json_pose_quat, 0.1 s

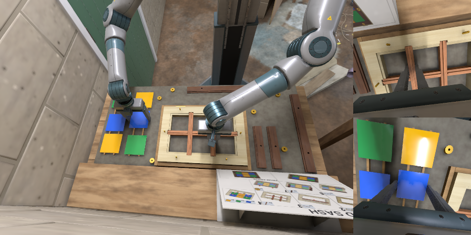R 474 -507 41, 0 0 -100, 0 100 0, 99. L 584 -129 52, 0 0 -100, 0 -100 0, 21. Base. Camera 880 -162 881, -44 -15 -89, -8 99 -13
{"right": {"position": [0.474, -0.507, 0.041], "rotation": [0.000, -0.001, -1.000, -0.001], "gripper": 0.099}, "left": {"position": [0.584, -0.129, 0.052], "rotation": [0.001, 1.000, 0.000, 0.002], "gripper": 0.021}, "base": [0.000, 0.000, 0.000]}

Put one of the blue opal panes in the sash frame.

{"right": {"position": [0.473, -0.508, 0.040], "rotation": [0.001, -0.001, -1.000, -0.001], "gripper": 0.089}, "left": {"position": [0.584, -0.129, 0.045], "gripper": 0.000}}
